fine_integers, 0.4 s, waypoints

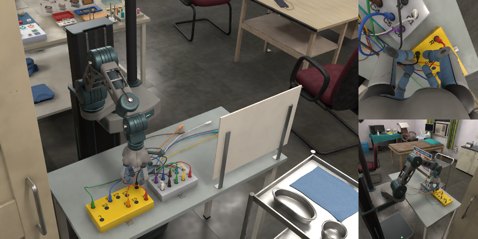R 516 -211 97, 2 -1 -100, 0 -100 1, 37, tips 0 -28 157, 28 0 157, 0 28 157, -27 0 157. Base. Camera 1520 -892 1289, -60 53 -60, 63 77 5
51601,-21060,9735,31345,31,280,3680,0,-2829,15703,2765,0,15738,0,2751,15730,-2730,0,15706,0,0,0

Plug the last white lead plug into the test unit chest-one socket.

51591,-21038,15564,30411,50,2945,4165,0,-3021,15695,3096,0,15721,0,3085,15718,-3044,0,15695,-7,3,-8
